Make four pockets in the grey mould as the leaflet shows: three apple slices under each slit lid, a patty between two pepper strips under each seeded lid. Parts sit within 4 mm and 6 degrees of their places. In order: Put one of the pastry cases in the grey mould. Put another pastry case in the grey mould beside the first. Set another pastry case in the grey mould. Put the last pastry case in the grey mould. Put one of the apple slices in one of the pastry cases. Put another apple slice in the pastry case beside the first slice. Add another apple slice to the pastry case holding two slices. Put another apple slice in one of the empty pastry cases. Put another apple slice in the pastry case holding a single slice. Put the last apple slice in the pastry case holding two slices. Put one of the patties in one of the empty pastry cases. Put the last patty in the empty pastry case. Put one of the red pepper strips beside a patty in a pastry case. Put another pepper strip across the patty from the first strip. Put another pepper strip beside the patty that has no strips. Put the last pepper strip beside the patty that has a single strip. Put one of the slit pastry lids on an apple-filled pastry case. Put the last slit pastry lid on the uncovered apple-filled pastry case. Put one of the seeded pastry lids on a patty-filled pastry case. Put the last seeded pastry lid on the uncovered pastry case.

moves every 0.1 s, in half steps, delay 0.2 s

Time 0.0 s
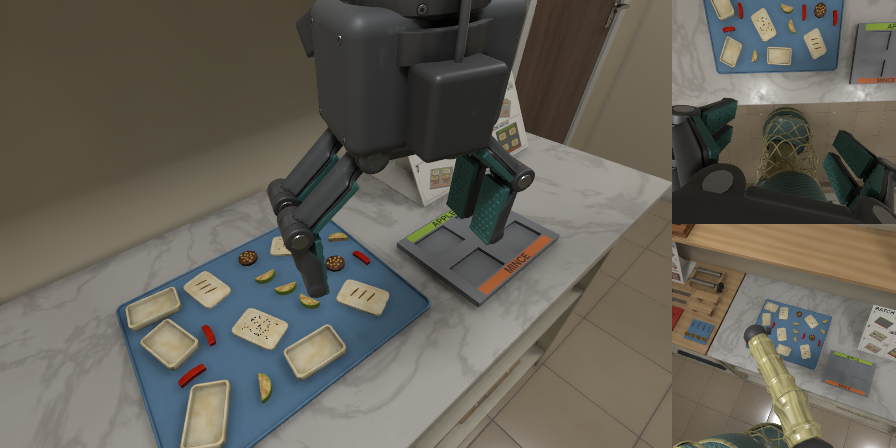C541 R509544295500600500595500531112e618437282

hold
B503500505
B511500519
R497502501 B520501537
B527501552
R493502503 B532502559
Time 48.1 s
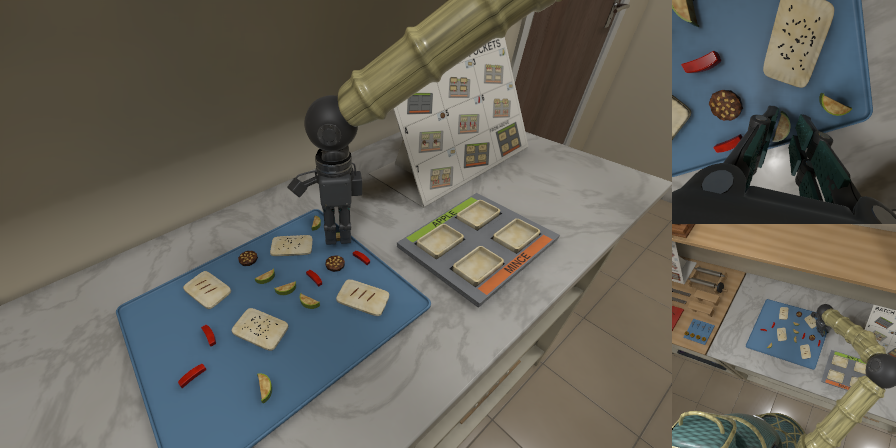C541 R496619384500600500497500600018e595494368

R501478499
R503458500500502500500
R521450502500510500500
R546452506500518500500e553468493
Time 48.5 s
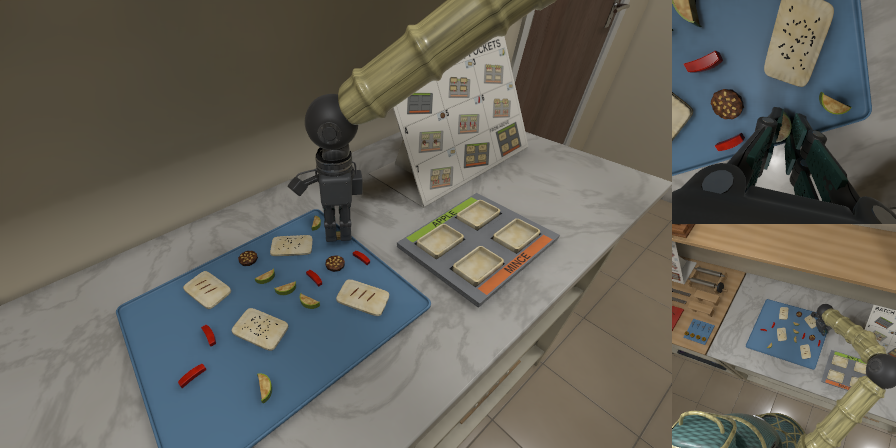C541 R496617384500600500497500600015e596493367

R579466512500526500500e575470494
R600480517500534500500e587470491
R608490518499536499500e588474490
R608496518499538499500e588478490
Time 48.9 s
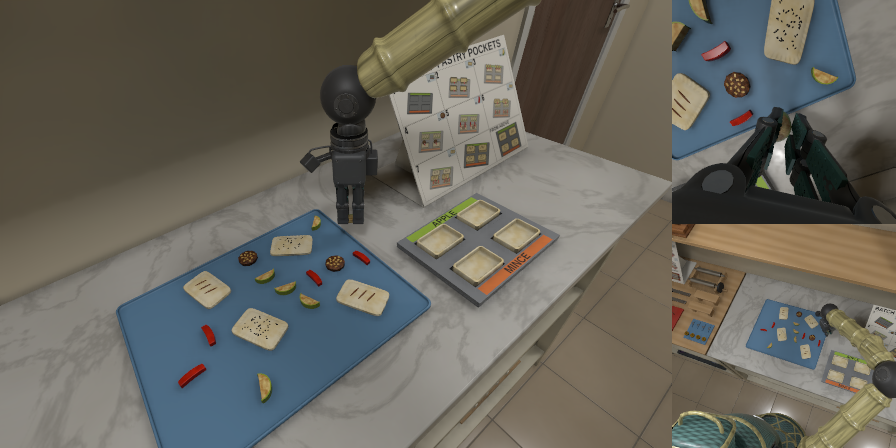C541 R506608385500600501510499600015e606486365

R610500517499538499500e588482487
R611500518499536499500e589484484
R611500518499536499500e586486481
R608500518500536500500e586488479
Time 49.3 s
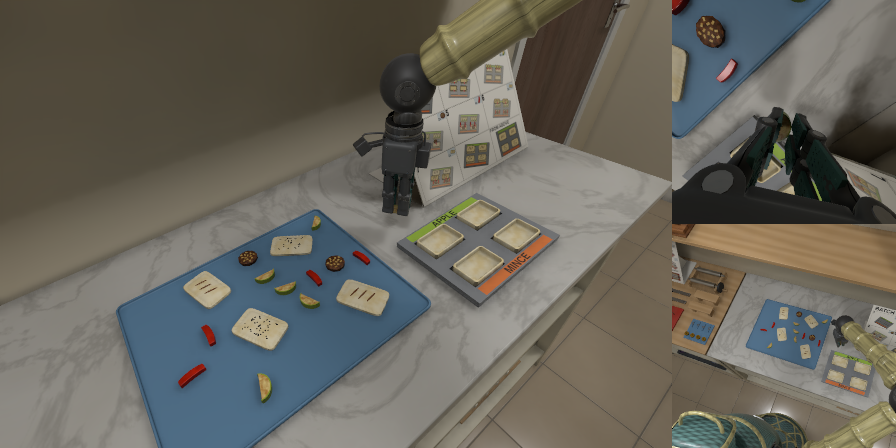C541 R529607389499600500537500593015e626481363

R608500518501536499500e585492477
R610500519500536497500e583494476
R605504518499538499500e578498475
R597510517499536499500e568500476
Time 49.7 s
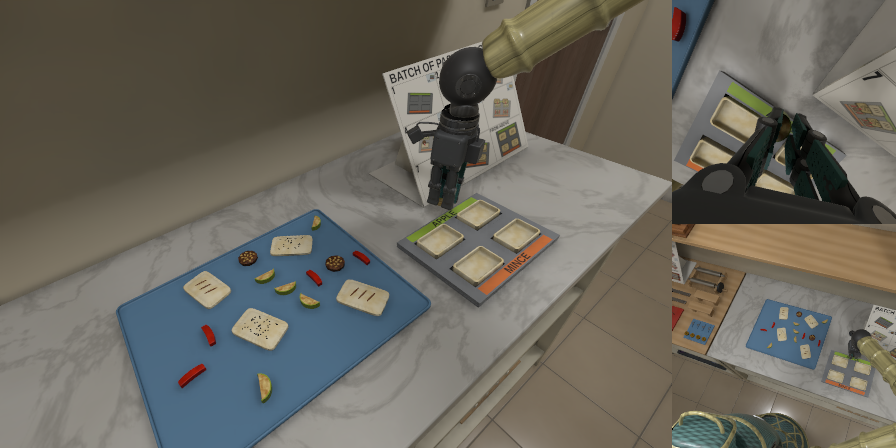C541 R553607393499600500560500580015e646479359

R576518512500526497500e546504485
R551520508500516497500
R522512504500508497500
R506504503
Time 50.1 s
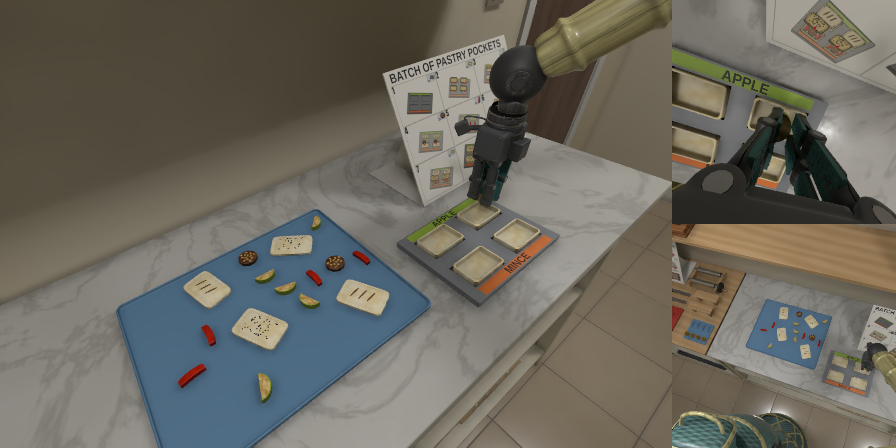C541 R574609397499600500578501563015e661480354

hold
R499498499
hold
hold
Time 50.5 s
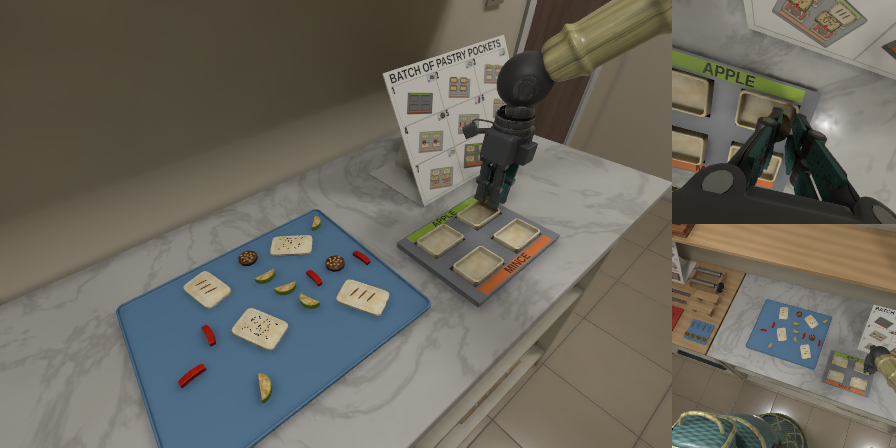C541 R577611397500600500580500560015e662480354

hold
R497498500
hold
R499500499
hold
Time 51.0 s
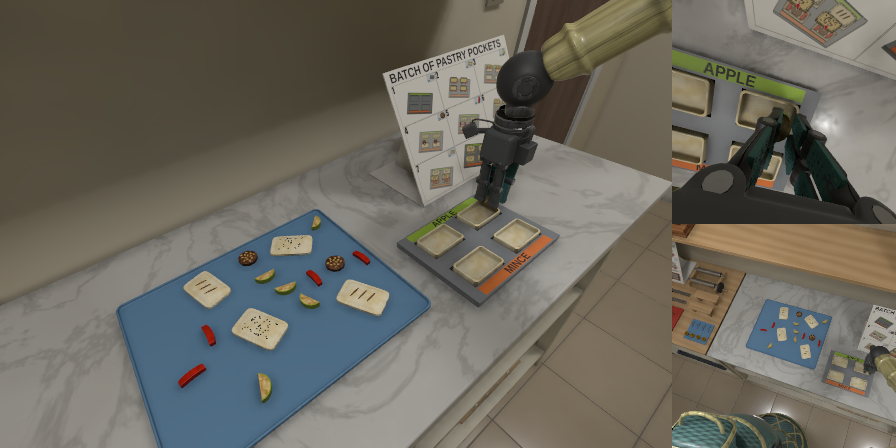C541 R577611397500600500580500560015e662480354

hold
R497510500
R497520500
R497520500
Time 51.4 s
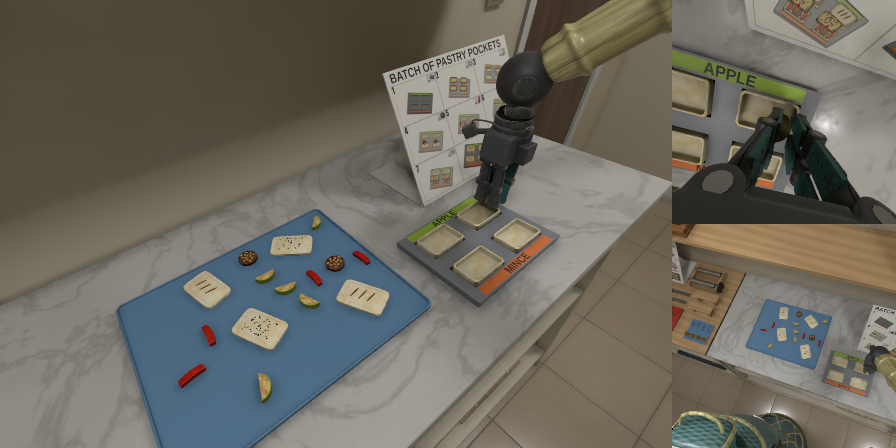C541 R577611397500600500580500560015e662480354

R499514499
hold
hold
hold
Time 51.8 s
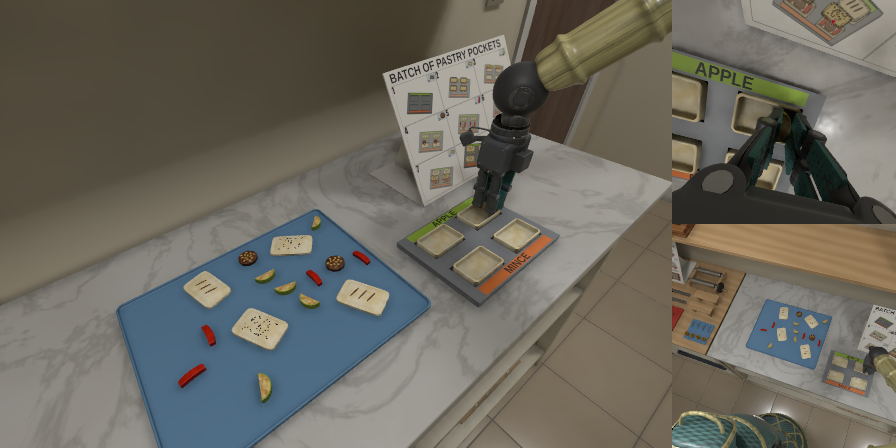C541 R576615397500600500580500560015e659481355

R500500500
R500500500500502500514
hold
hold
hold
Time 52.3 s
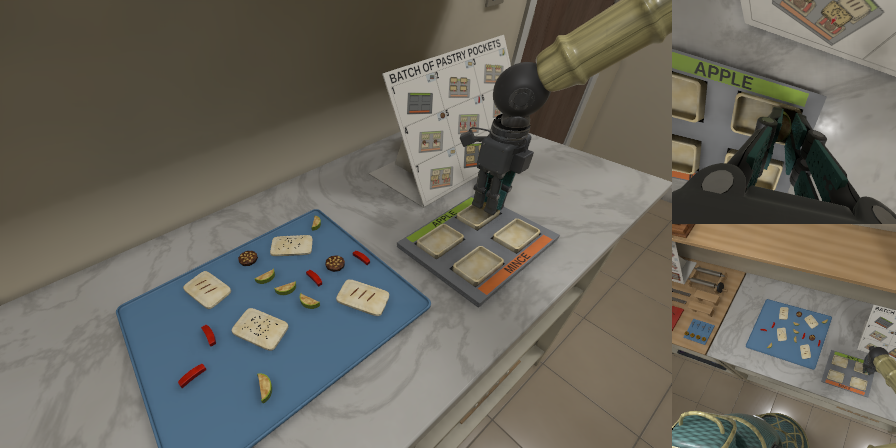C541 R577615397500600500580500559018e659481355

R499494499
R499480499
R492470497e510492491
R466470490500506500500e486488497
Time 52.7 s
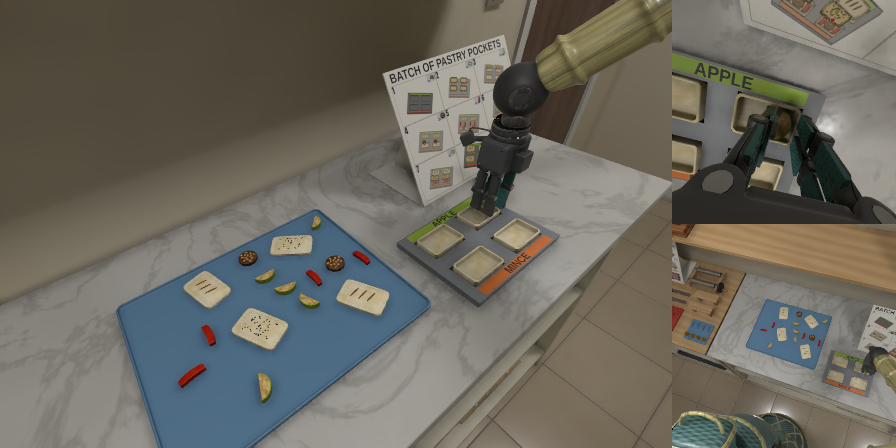C541 R576615397500600500581500559029e659480355

R438476486500514500500e449478503
R413486485500520500500e417474510
R397492482500524500500e402478514
R395496482500526500500e396484513
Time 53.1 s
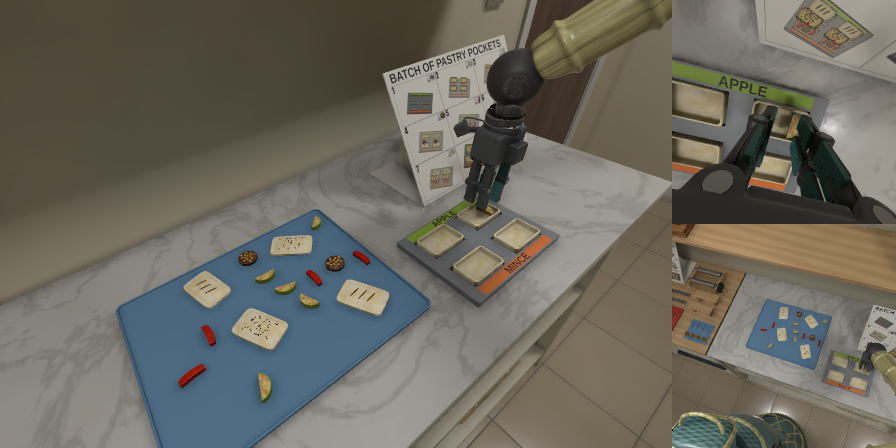C541 R570609396500600500583500555029e655477354

R395498485499526501500e396488511
R394500488500524503500e398492507
R393500492501524501500e398498504
R393500495500526500500e399502502
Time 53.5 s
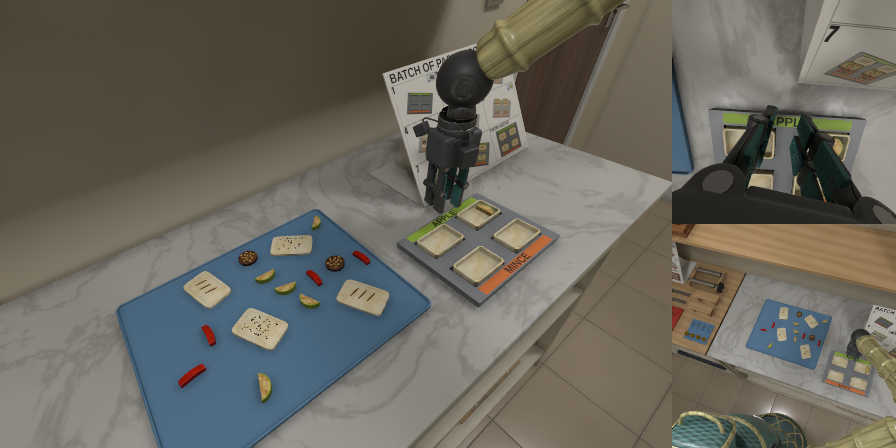C541 R548608392501600500592500538029e633473357

R393500498499526501500e402506502
R392498501500526503500e407510498
R395500504501526501500e408514497
R395500506501524501500
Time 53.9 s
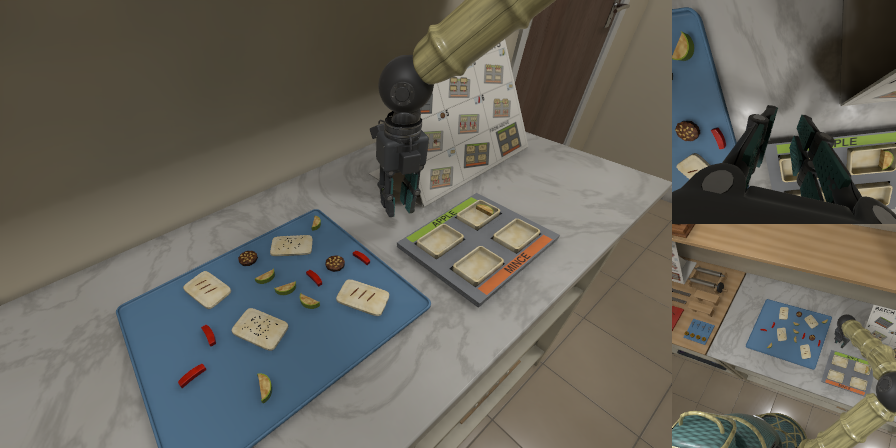C541 R524608391501600500598499520029e610473358

R396500511501524501500
R400504512501526501500
R410510514501524501500e424532496
R432514511500516503500
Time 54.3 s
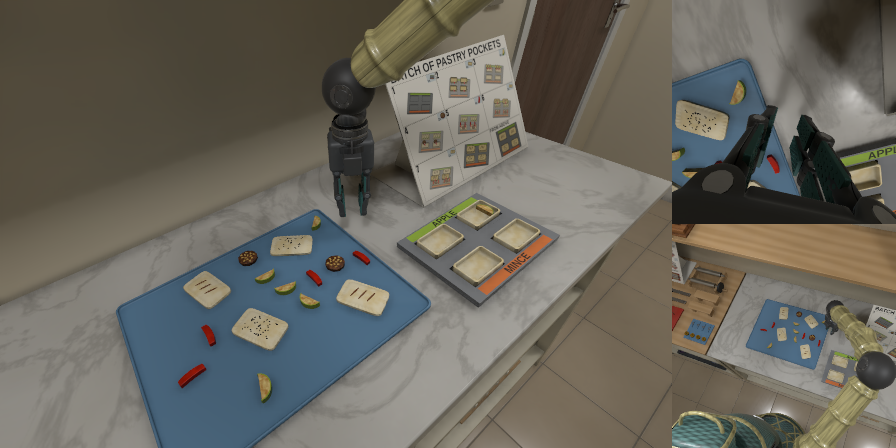C541 R501608393501600500600499502029e590477356

R457516509500510503500
R483510505
hold
hold
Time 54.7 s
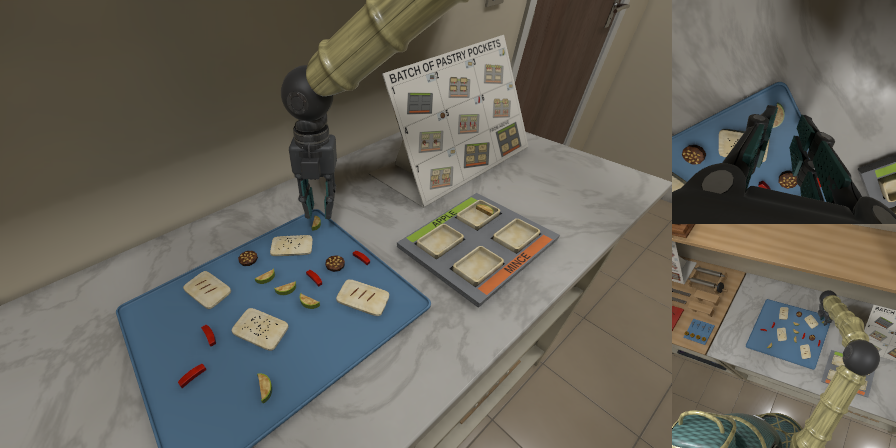C541 R486611395500600500599500488029e576483356

R501500501500500500500
hold
hold
hold
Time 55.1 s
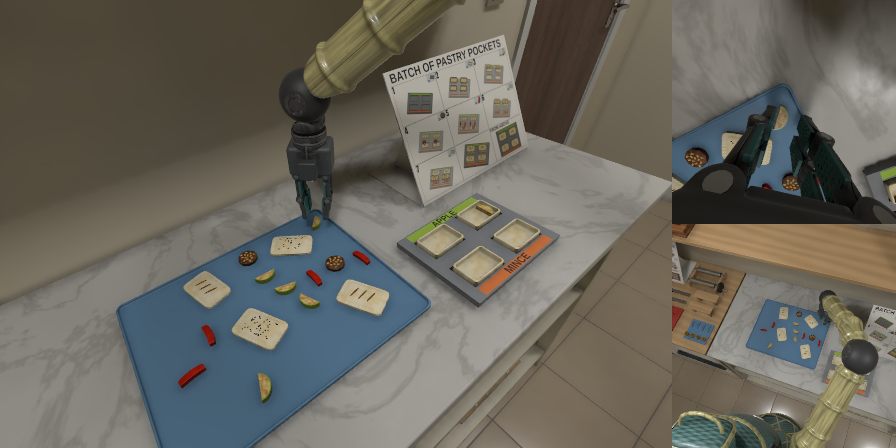C541 R485611395500600500599500488029e576484356

hold
hold
R503500500
hold
hold
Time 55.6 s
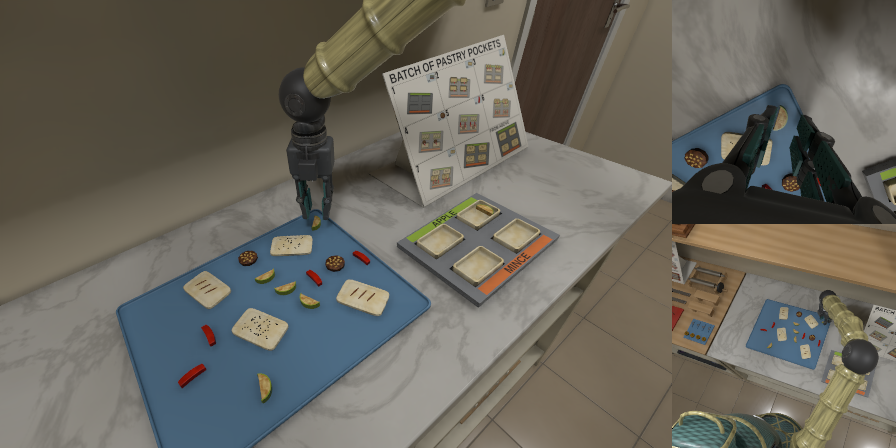C541 R486611395500600500599500488029e576484356

hold
R494516500
R493534501
R496536501
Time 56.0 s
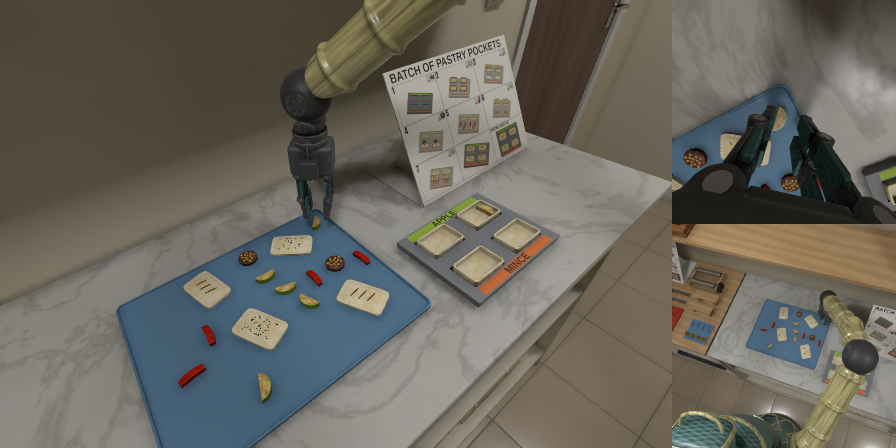C541 R486612396500600500599500488029e576484356

R499524501
R500512500
R500508497
hold
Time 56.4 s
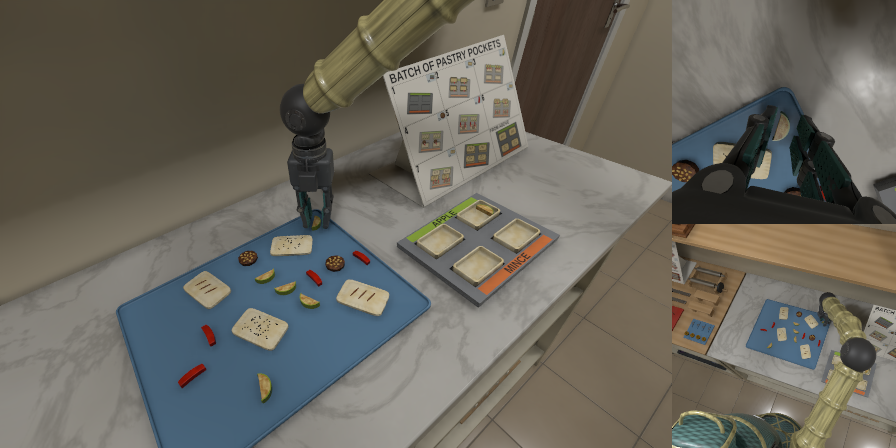C541 R485618396500600500599500488029e573487357

hold
hold
R500500500500500500485
hold
hold
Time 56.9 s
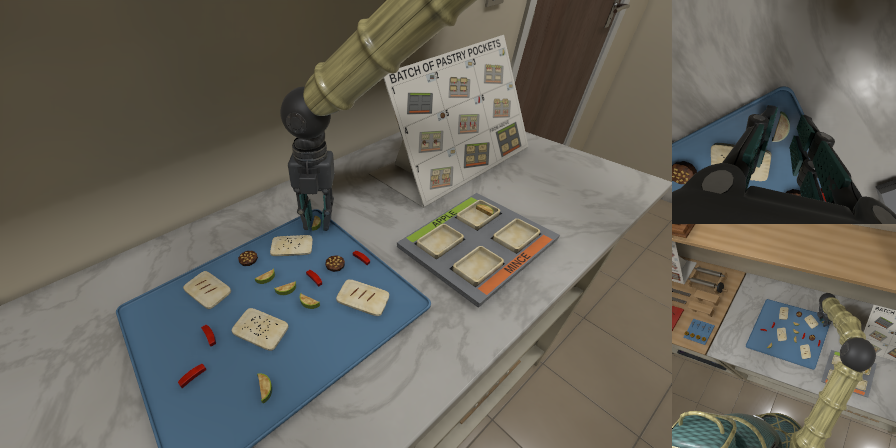C541 R485619396500600500599500488029e573488357

hold
R499488499
R499466499
R511452498500498500500e526474496
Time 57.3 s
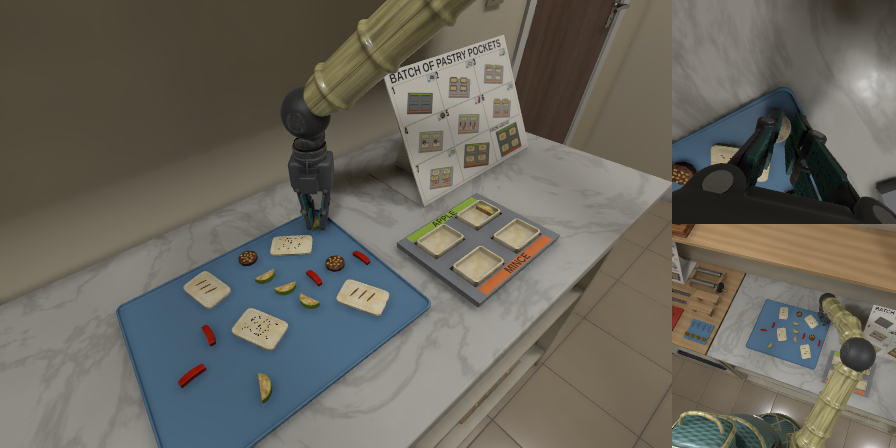C541 R485619396500600500599500488015e573488357

R533450494500490500500e544468498
R560460494500484500500e562464500
R584472491500478500500e579464504
R597484490500476500500e590468507
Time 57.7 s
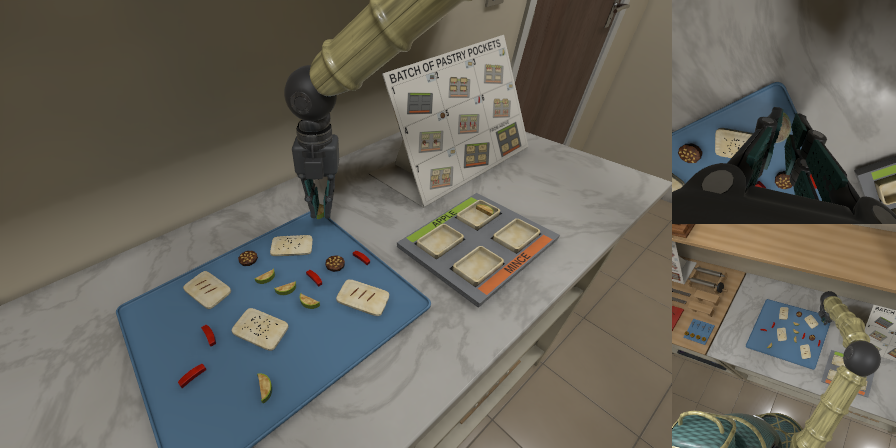C541 R490610395500600500600500493015e578482356

R602492491500474500500e592476506
R604498492500474497500e592482506
R602500494500476497500e592488506
R604500495499476499500
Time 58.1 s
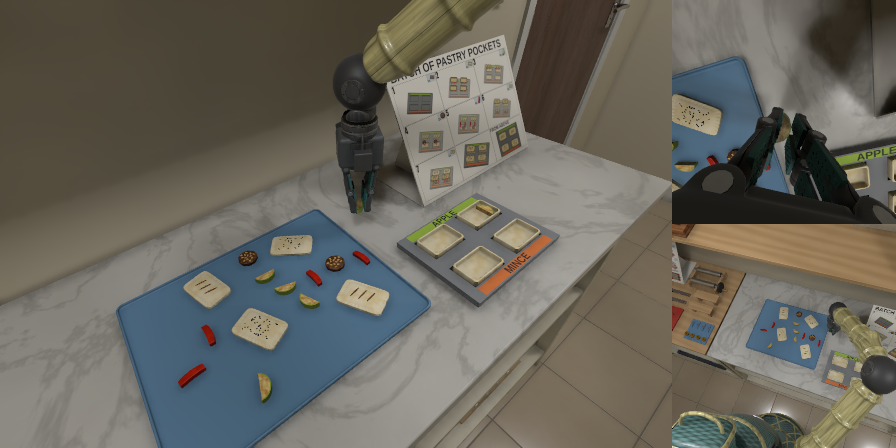C541 R511607393499600501599501511015e597475357

R605500496499474499500
R603500498499474499500e596498499
R603500501500474497500e601502498
R603500503501474499500
